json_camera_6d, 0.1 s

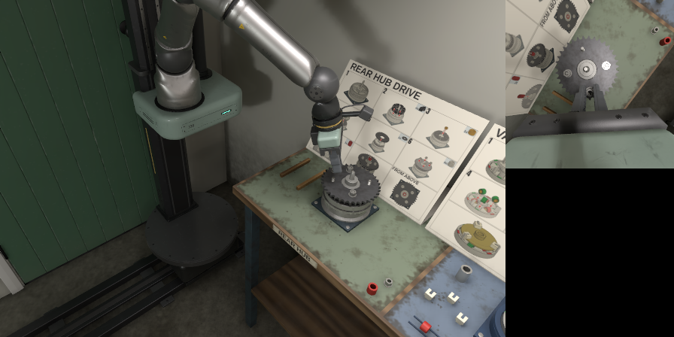R 211 -8 954, 28 77 57, -23 63 -74, 13. Base. Camera 1559, 1 -76 -65
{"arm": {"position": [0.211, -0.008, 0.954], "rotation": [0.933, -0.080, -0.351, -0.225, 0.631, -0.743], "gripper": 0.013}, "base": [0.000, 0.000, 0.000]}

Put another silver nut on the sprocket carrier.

{"arm": {"position": [0.211, -0.003, 0.957], "rotation": [0.933, -0.080, -0.352, -0.226, 0.630, -0.743], "gripper": 0.008}, "base": [0.000, 0.000, 0.000]}
